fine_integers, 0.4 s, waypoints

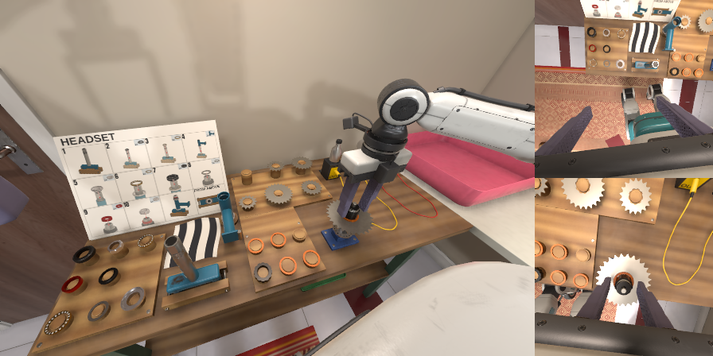R 315 -371 124, 0 -1 -100, -19 -98 1, 52. L 304 154 385, 0 0 -100, 0 -100 0, 128. Base. Camera 146 -39 474, 68 -35 -64, -46 -89 0
31462,-37145,12362,31214,-2921,-25,5194,30369,15351,38461,31396,22,4,12800,0,0,0

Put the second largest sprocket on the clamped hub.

35604,-35511,17356,31258,-2677,42,8929,30378,15362,38434,31396,21,6,12800,-17,0,-1
